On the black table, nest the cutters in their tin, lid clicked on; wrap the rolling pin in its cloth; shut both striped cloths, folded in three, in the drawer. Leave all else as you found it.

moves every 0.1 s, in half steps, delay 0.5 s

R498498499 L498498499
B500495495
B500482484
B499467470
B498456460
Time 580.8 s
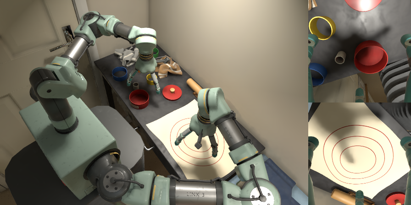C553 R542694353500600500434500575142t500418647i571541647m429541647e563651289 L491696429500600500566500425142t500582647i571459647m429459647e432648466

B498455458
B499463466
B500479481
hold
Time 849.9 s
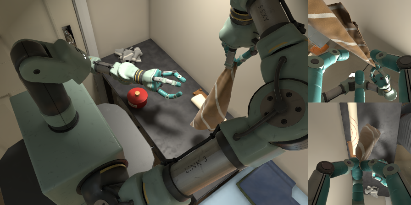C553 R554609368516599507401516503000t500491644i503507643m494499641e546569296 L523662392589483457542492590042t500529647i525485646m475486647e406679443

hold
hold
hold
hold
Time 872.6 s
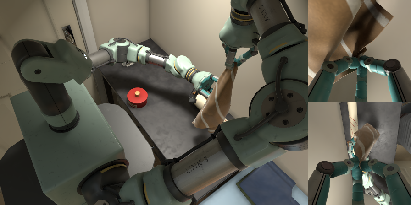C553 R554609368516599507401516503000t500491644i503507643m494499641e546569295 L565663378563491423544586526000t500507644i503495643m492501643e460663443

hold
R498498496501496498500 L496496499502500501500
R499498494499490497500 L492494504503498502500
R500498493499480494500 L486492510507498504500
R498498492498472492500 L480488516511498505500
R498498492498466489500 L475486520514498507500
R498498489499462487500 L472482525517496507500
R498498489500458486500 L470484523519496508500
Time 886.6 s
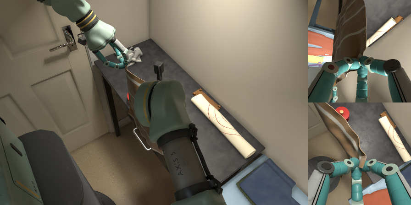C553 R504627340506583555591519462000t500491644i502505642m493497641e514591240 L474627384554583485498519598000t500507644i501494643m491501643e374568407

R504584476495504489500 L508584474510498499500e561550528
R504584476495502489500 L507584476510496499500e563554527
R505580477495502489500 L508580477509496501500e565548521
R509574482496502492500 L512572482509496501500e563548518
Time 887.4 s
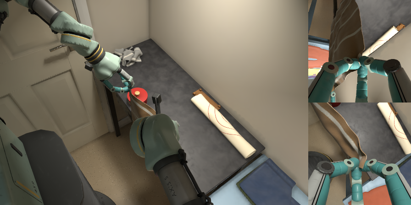C553 R507651334515585551591509459000t500491644i502505642m493497641e517599236 L476651378553585495495509599000t500507644i501494643m492501643e386577414

R553502535 L553504535e533518500
R554500538 L554500538e533516498
R557500538 L556500539
R556504539 L556502539
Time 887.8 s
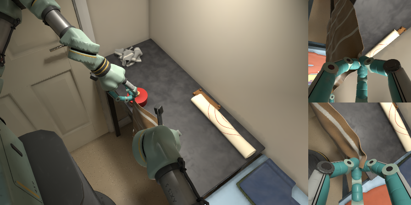C553 R510660333518585550590505458000t500491644i502505642m493497641e519603236 L480660378553585499494505600000t500507644i501494643m492501643e394584416

R555508536 L556508539
R555510536 L554510538
R555514536 L554514538
R555514536 L554514538
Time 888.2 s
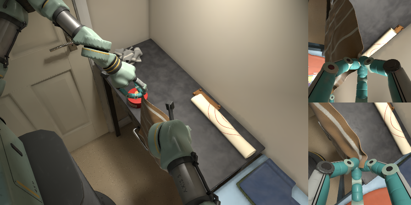C553 R517661337518585549590505458000t500491644i502505642m493497641e520605239 L487661382553585499494505600000t500507644i501494643m491501643e399587416

R554516538 L555516536
R552518537 L552516537
R552520537 L551520536
R552524534 L549524535e544532491
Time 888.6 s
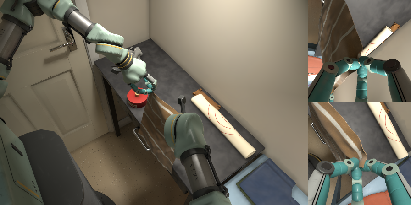C553 R526662343518585549590505458000t500491644i502505642m493498641e521607244 L496662388552585499494505600000t500507644i501494643m491501643e404590416

R550528533 L549530535
R548532532 L548534532
R545536530 L547536531
R545538530 L546538533
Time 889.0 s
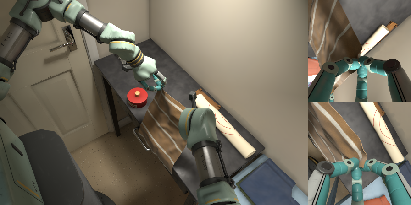C553 R536665350518585549591505458000t500491644i502505642m493498641e521610250 L506665395553585499494505600000t500507644i501494643m491501643e409594416

R545538530 L544538531
R542538530 L544538531
R541540529 L542538528
R537540527 L538540525
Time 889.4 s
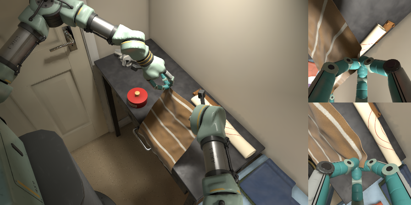C553 R544670355518585549590505458000t500491644i502505642m493498641e522614255 L513670400553585499494505600000t500507644i501494643m491501643e415599415

R535540523 L535542523
R532542521 L532542521
R530542520 L528542519
R528544519 L526542519
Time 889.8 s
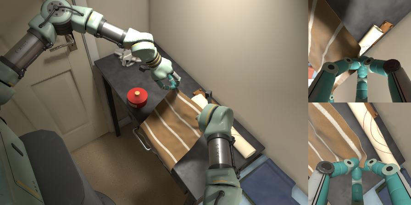C553 R551676360518585549591505458000t500491644i502505642m493498641e522618262 L521676405553585499494505600000t500507644i501494643m491501643e421605414

R528542519 L526542519
R525542517 L526542519
R523540515 L525542517
R522540514499500497500 L523540515
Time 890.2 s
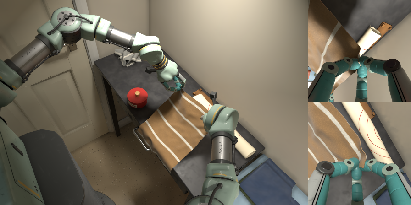C553 R557683364518585549590505458000t500491644i502505642m493498641e522624268 L526683409553585499494505600000t500507644i501494643m491501643e426612412

R520538513 L520538513
R517538514 L517538511
R517536511 L517536511
R515538510 L515536510
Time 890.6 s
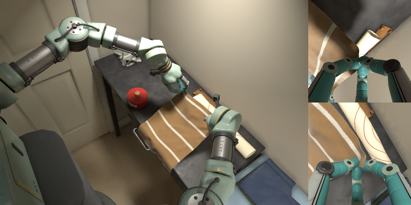C553 R561690367518585549590505458000t500491644i502505642m493498641e520629273 L531690412553585499494505600000t500507644i501494643m491501643e430619410

R513534509 L513534509
R512532508 L512532510
R508526506 L508526506
R505518503 L505518503
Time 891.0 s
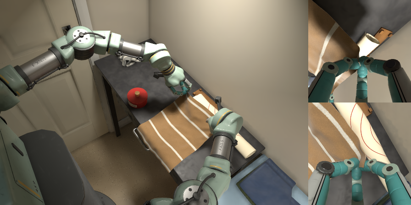C553 R565696370519585549591504458000t500491644i502505642m493498641e519634279 L534696415553585499494505600000t500507644i501494643m491501643e434626407

R500510500
L498502499
hold
hold
